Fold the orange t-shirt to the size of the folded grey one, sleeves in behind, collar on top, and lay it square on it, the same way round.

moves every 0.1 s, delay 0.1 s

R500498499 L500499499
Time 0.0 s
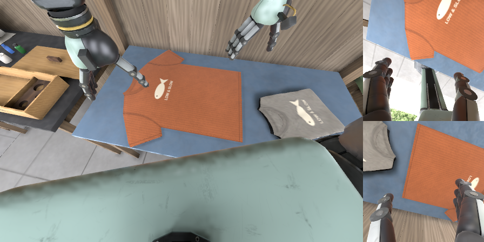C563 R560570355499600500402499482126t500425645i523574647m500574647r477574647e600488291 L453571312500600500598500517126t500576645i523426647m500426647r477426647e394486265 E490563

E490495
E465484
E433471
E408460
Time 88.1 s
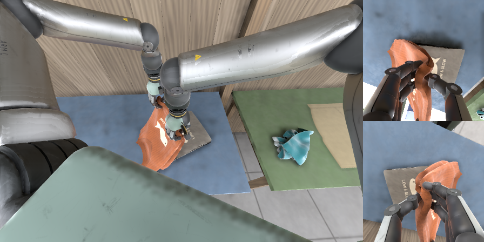C555 R495621316500600500411500454007t500491642i523507644m500516646r477510646e560518294 L472621362500600500589500545006t500508643i523491645m500484647r477491645e410522332 E522555

R508503502 L507503502
R515508505 L514508505500499500500
R520513507500500501500 L519513507500499501500
R521516508500500502500 L520515508500500503500
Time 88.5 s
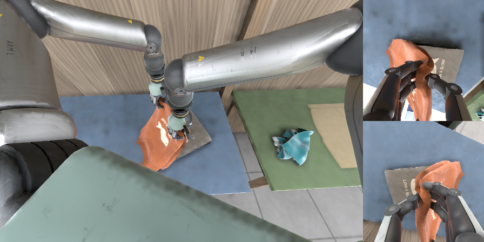C555 R499623318500600500411500455007t500491642i523507644m500516646r477510646e565520295 L476623364500600500589500546006t500508643i523491645m500484647r477491645e416523335 E522555

R520517508501500503500 L520516508501500503500
R519517507501499503500 L519516508501500503500
R519516506501499503500 L518516507501500503500
R519516507501500503500 L518516507501500502500
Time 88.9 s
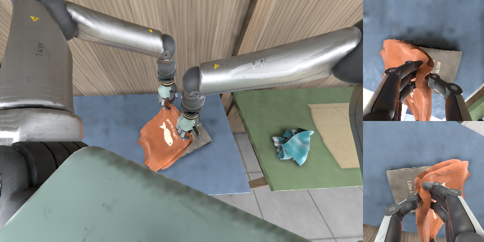C555 R506631321496600500411496454007t500491642i523507644m500516646r477510646e570524295 L482631367495600500589504546006t500508643i523491645m500484647r477491645e426526339 E522555

R519517508500500503500 L519516508501500502500
R519517508500500503500 L519516508501500503500e530519509
R519517508501500503500 L519517507500500503500e530521508
R518518507501500503500 L517518507500500503500
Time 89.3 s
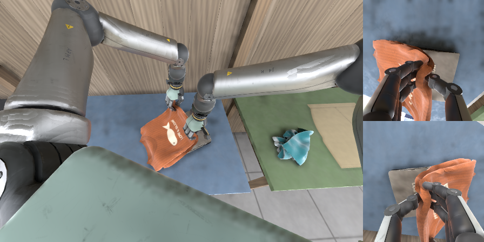C555 R514639326491600500412492454007t500492642i523507644m500516646r477510646e579530295 L490638372491600501588508546006t500508642i523491645m500484647r477491645e438531343 E522555

R518518506501500503500 L517517507501500503500
R518518506501500504500e514513498 L517517506501500504500
R518518506501500504500r500489495 L517518506501500504500
R518518507500500504500 L517518507501500503500
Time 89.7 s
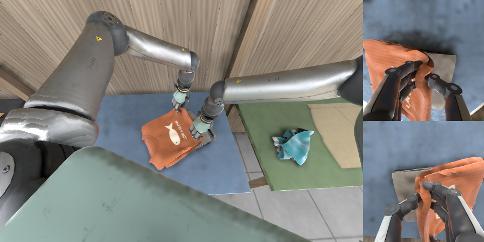C555 R521647329486599501412488454007t500492642i523507644m500516647r477510646e585535294 L498647375486599500588512546006t500508642i523491645m500484647r477491645e452538344 E522555

R517518507500500503500 L517518507501500503500
R517518506501500503500 L516518507501500503500
R515517506501500504500 L515516506501500504500
R515516505501501504500 L514515506501500504500
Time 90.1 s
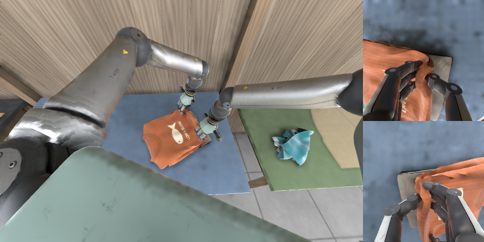C555 R528656333481598501413483454007t500492642i523507644m500516647r477510646e591542293 L505656379481598501587517546006t500507642i523490646m500484647r477491645e465546343 E522555

R514515505501500504500 L514515505501500504500
R514514505501500504500 L512514505501500504500
R510511503 L510510503r500509496
R507507502500500501500 L506506501
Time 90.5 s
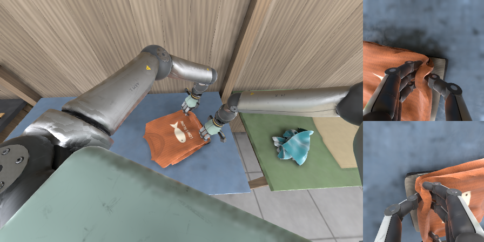C555 R534664336475597502414478454007t500492642i523507644m500516647r477510646e596548291 L510664382474597501586522546005t500507642i523490646m500484647r477491645e480556339 E522555

R504505502 L504505501501501500500
R504505502 L503505501
R503504500 L502503500
hold
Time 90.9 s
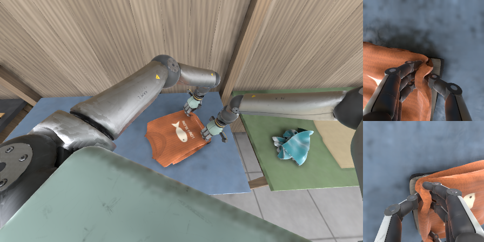C555 R537666337473596502414477454007t500492642i523507644m500517647r477510646e597551291 L513667383474596502586522546005t500507642i523490646m500484647r477491645e485560336 E522555

hold
R501501500
hold
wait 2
R503500500 L501498500
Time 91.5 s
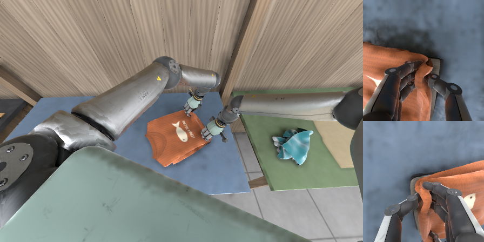C555 R537667338473596502414477454007t500492642i523507644m500517647r477510646e597551291 L513667384474596502586522546006t500507642i523490646m500484647r477491645e486561336 E522555

R504499501 L502497500
R504498501 L503497500
R504498501r500489495 L503497501
R504498501501500498500t500512494i500497499m500488496r500493497 L502497500500500499500t500488494i500506497m500512496r500505498
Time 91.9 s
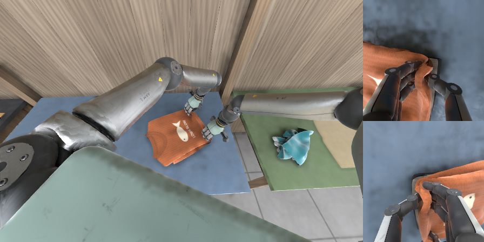C555 R538666338473596502414477454007t500492642i523507644m500517647r477510646e597551291 L515666384474596502586522546006t500507642i523490646m500484647r477491645e487561335 E522555

R505497501501500497500t500499499i500505501m500496498r500502499 L502496500500500498500t500502499i500498499m500504498r500497500
R504497501t500490502i500510502m500501499r500507500 L502496501501500497500t500511502i500492500m500498499r500492501
R503497501500501497500t500489502i500510502m500501500r500507501 L502496500t500513503i500492501m500497500r500491502
R502496501500501497500t500490502i500509502m500501500r500506501 L502496500500500498500t500512502i500493501r500492501
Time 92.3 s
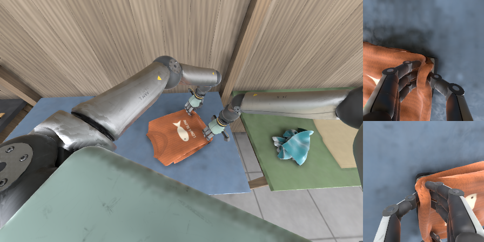C555 R540666339477597502413480454017t500484644i523515646m500518646r477517646e596549291 L516665385477597503587520546015t500515644i523484646m500483646r477484646e486560336 E522555

R502496501501500497500t500492502i500504501r500503501 L503496500500500497500t500506501i500498501m500499500r500497501
R503496501501500497500t500492501i500504500m500504500r500504500 L502496500501500497500t500505500i500496500m500497500r500496500
R503496501501500497500t500493500i500506500m500508500r500506500 L501496500501500497500t500506500i500494500m500493500r500494500
R503497501501500497500t500493500i500508500m500510500r500508500 L501497500501500497500t500508500i500491500m500491500r500492500e495504502
